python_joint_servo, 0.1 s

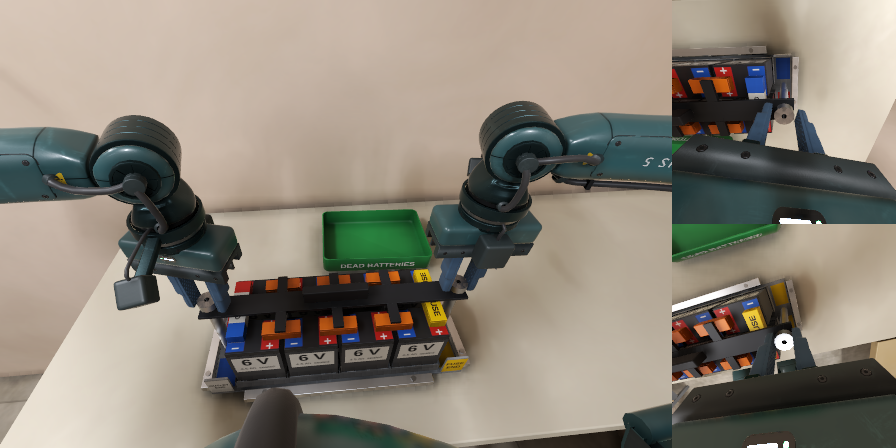R joints 107 63 -103 131 -82 87 -106, 338 -229 145, -1 0 -100, -13 -99 0, 23. L joints 105 38 -101 120 -81 83 -119, 369 114 144, 0 1 -100, 34 94 1, 33. Torso joints 352. Base. Head -10 42. Camera 111 -15 486, 73 -13 -67, -17 -98 0
right.servo_j([1.870, 1.099, -1.803, 2.281, -1.439, 1.510, -1.852])
right.gripper.move(0.023)
left.servo_j([1.831, 0.656, -1.769, 2.091, -1.412, 1.444, -2.086])
left.gripper.move(0.033)
torso.move(0.352)
base.move(0.000, 0.000, 0.000)
head.move(-0.175, 0.733)

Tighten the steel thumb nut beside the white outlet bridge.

right.servo_j([1.888, 1.088, -1.819, 2.278, -1.432, 1.508, -1.332])
right.gripper.move(0.000)
left.servo_j([1.861, 0.652, -1.799, 2.088, -1.391, 1.423, -1.580])
torso.move(0.350)
